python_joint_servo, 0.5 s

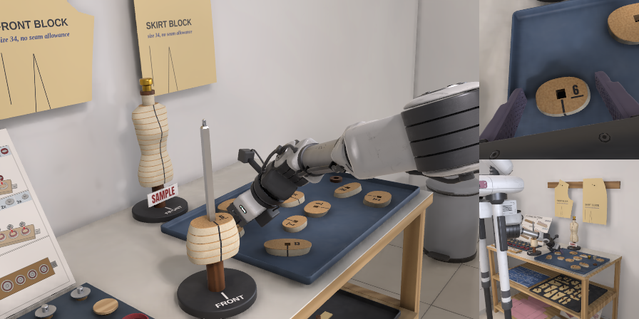R joints -80 86 112 99 141 40 -65, 810 306 784, 68 21 -71, 30 -96 0, 84. Torso joints 631. Base. Camera 69 839 1213, 76 -58 -30, -62 -78 -5
arm.servo_j([-1.400, 1.501, 1.947, 1.728, 2.460, 0.692, -1.133])
arm.gripper.move(0.084)
torso.move(0.631)
base.move(0.000, 0.000, 0.000)

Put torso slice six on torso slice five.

arm.servo_j([-1.399, 1.495, 1.948, 1.725, 2.465, 0.692, -1.133])
arm.gripper.move(0.060)
